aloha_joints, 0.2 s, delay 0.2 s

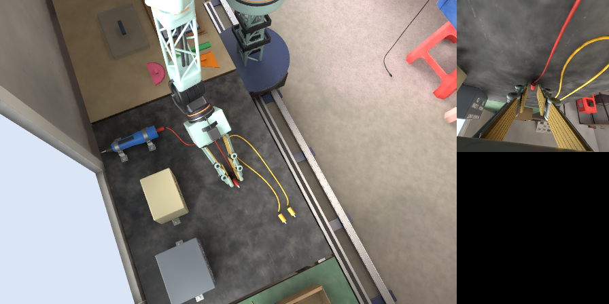R joints 46 66 110 -57 -48 4, 769 -453 30, 76 12 -64, -15 99 0, 26. Torso joints 224. Camera 1005 -569 1045, -30 13 -94, 40 92 0
[0.795, 1.155, 1.919, -0.994, -0.838, 0.075, 0.15, 0.224]

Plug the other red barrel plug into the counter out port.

[0.795, 1.155, 1.919, -0.991, -0.838, 0.073, 0.00, 0.224]
